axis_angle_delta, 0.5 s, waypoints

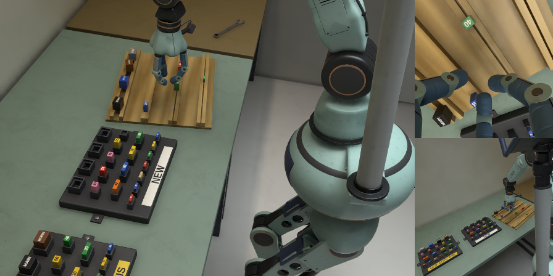R 417 -58 102, 0 1 -100, -55 84 1, 21, tips 0 -28 147, 12 7 147, -12 7 147. Base. Camera 150 1034 864, 10 -75 -65, -98 -19 7

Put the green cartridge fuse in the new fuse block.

position: -1.4 -5.6 -3.2; rotation: -0.02 -0.01 -1.00 12.1; gripper: 2.1; thumb: 0.0 0.0 0.0; index: 0.0 -0.1 0.0; middle: 0.0 0.0 0.0
base: 0.0 0.0 0.0
